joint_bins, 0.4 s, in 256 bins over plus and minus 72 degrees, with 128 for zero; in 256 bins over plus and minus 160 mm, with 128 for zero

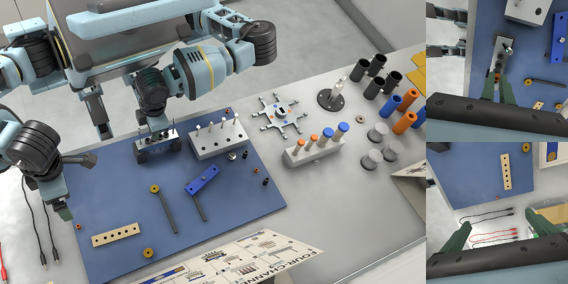R joints 154 52 -95 92 110 -107 -42, 514 -320 244, 0 1 -100, 99 -10 0, 110. L joints 146 9 -94 107 -69 83 0, 389 -35 126, 0 0 -100, 100 -9 0, 11. Torso joints 301. Base. Camera 943 -278 1066, -41 34 -85, 50 86 11

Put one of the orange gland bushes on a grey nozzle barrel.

128 128 128 128 128 128 128 255 127 128 127 129 127 127 129 20 128 128 128 128
